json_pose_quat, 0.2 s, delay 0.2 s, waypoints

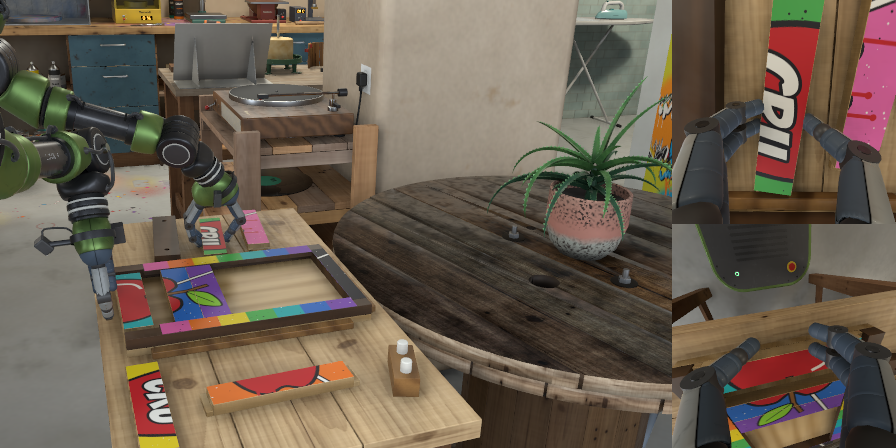R 203 -28 820, 9 19 -98, 1 98 19, 52, tips 0 -35 145, 12 34 147, -12 34 146. L 430 231 800, 0 28 -96, 100 -9 -3, 38, tips 0 26 144, 12 -28 147, -12 -29 146. Base. Camera 172 -1131 1356, 34 87 -36, 94 -35 3
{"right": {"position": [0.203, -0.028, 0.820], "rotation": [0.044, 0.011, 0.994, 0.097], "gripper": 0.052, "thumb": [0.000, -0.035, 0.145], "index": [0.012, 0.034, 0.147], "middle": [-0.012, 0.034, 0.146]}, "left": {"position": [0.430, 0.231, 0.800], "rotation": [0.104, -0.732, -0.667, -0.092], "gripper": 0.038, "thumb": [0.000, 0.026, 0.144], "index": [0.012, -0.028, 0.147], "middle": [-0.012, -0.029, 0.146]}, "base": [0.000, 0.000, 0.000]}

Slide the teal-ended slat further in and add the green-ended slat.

{"right": {"position": [0.226, -0.025, 0.813], "rotation": [0.051, -0.073, 0.996, 0.010]}, "left": {"gripper": 0.023, "thumb": [0.000, -0.005, 0.130], "index": [0.012, 0.001, 0.136], "middle": [-0.012, 0.000, 0.137]}}
